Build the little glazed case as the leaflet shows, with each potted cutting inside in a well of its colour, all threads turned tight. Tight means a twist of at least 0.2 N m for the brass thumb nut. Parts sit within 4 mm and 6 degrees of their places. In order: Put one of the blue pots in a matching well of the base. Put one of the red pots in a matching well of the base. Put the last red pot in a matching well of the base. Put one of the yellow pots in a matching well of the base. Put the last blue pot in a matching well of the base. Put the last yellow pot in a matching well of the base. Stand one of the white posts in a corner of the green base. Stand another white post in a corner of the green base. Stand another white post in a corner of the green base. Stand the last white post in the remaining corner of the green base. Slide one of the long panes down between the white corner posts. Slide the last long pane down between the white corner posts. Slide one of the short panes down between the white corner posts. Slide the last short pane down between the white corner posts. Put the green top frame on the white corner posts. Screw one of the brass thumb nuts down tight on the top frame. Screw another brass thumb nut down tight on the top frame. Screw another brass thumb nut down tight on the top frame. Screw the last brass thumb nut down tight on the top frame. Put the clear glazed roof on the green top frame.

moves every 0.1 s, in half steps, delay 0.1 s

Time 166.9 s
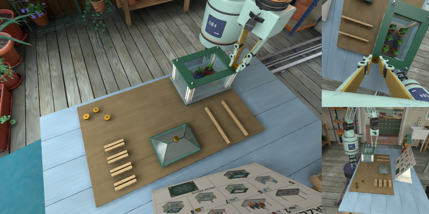C559 R576625373500600500461500592025e586437430

R500500498500582500500
R500500498500582500500
R500500498498584500500
R500500498498586500500
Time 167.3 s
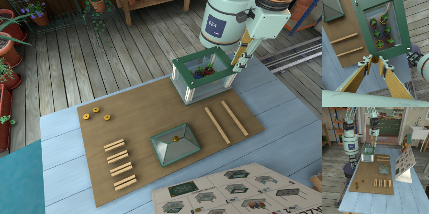C559 R576625373500600500521500598025e586437430

R500500498500584498500
R500500498500584498500
R500500498498584500500
R500500498498584500500
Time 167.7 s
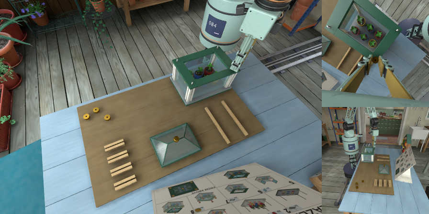C559 R576625373500600500574500567025e586437430

R498498498500584500500
R498498498500584500500
R498498498500584500500
R498498498498584500500
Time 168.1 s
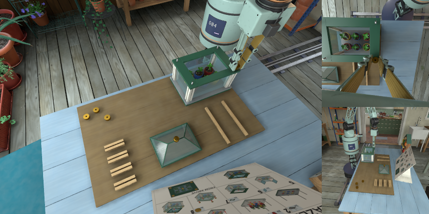C559 R576625373500600500599500512025e586438430

R498498498498584500500
R498498498500584500500
R498498498500584500500
R498498498500584500500
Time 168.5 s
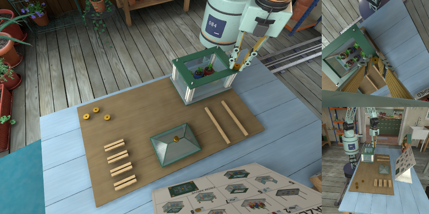C559 R576625373500600501588500452025e586438430

R498498498498584500500
R498498498500584500500
R498498498500584500500
R500500500500584502500
